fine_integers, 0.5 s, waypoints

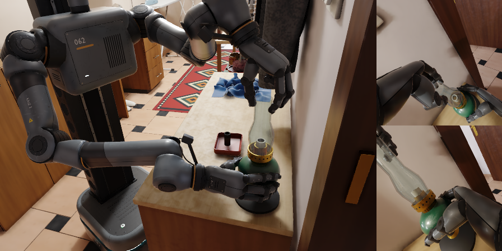R 719 26 98, 17 95 -26, 99 -16 4, 96, tips 17 -9 123, 29 104 124, 6 106 125, -17 99 121. L 724 33 285, 0 0 -100, -99 -13 0, 30, tips 17 -20 124, 25 -67 125, 6 -66 125, -13 -42 57. Base. Camera 967 -439 549, -61 60 -52, 73 68 -8
71875,2583,9765,-15258,-13339,-12062,9600,1684,-948,12297,2888,10423,12411,560,10594,12514,-1729,9931,12114,72433,3285,28549,23583,-20728,18,2986,1674,-2019,12366,2533,-6712,12509,560,-6598,12484,-1349,-4218,5672,0,0,0

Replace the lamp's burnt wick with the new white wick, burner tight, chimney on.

71721,1826,9963,-15280,-13304,-11999,9600,1662,-1821,11908,3001,11253,11964,560,11423,12032,-1846,10923,12021,72433,3291,29516,23586,-20728,19,4387,1656,-1312,12369,2651,-7703,12512,560,-7591,12503,-1349,-4118,5872,-2,0,-3
